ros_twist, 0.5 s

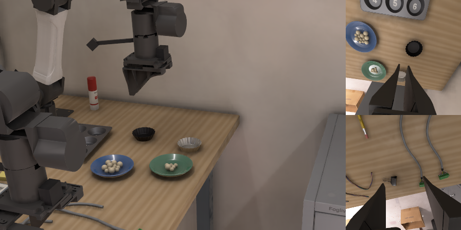R 399 -296 122, 5 2 -100, 6 100 2, 75. L 350 260 148, 2 0 -100, 1 100 0, 15. Camera 906 -900 667, -33 85 -42, 94 35 -4

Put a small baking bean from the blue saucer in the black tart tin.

right_twist: {linear: {x: 0.000, y: 0.000, z: 0.000}, angular: {x: 0.00, y: 0.00, z: 0.00}}
right_gripper: {position: 0.075}
left_twist: {linear: {x: 0.024, y: -0.180, z: -0.097}, angular: {x: 0.00, y: -0.11, z: -0.26}}
left_gripper: {position: 0.015}
